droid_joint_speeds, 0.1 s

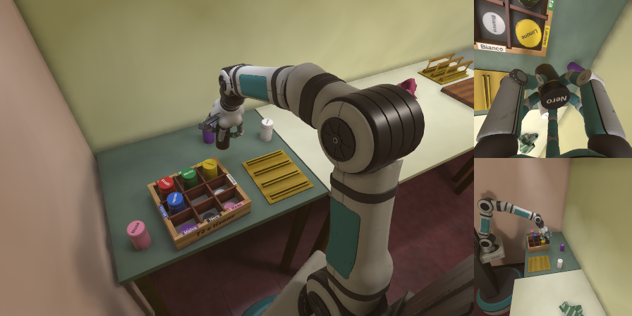R joints 19 11 103 0 44 36, 617 -188 209, 36 -13 -92, 52 -80 31, 46, tips 0 -30 146, 28 -10 146, 20 27 146, -19 25 146, -29 -9 146. Torso joints 520. Base. Camera 87 282 786, 49 -50 -71, -70 -71 1

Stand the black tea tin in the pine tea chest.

[-0.25, -0.45, 0.51, 0.03, -0.02, 0.03, 0.80, 0.000, 0.000, 0.000, 0.000, 0.000, 0.000, 0.000, 0.000, 0.000, 0.000, 0.000, 0.000, 0.000, 0.000, 0.000, 0.000, 0.000, 0.000, 0.00]
